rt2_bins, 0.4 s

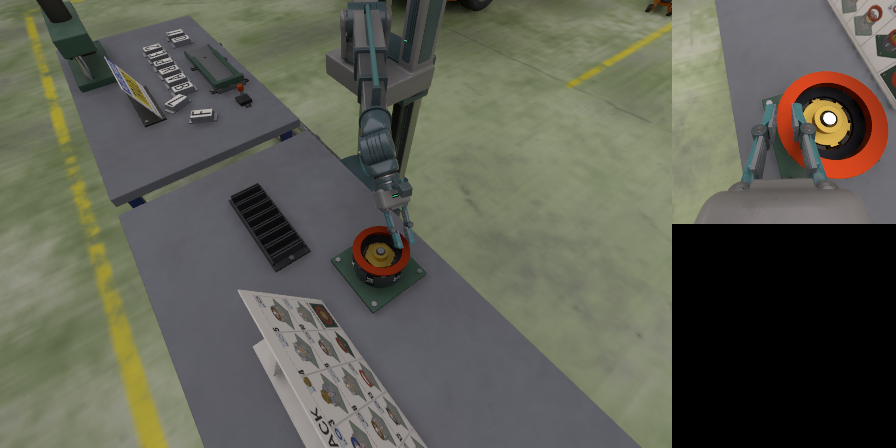R 502 729 102, 19 75 -64, 97 -25 0, 18. Base. Camera 862 976 735, -33 -49 -81, -82 58 -2

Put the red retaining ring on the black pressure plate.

0 128 128 126 128 128 128 255 128 128 128
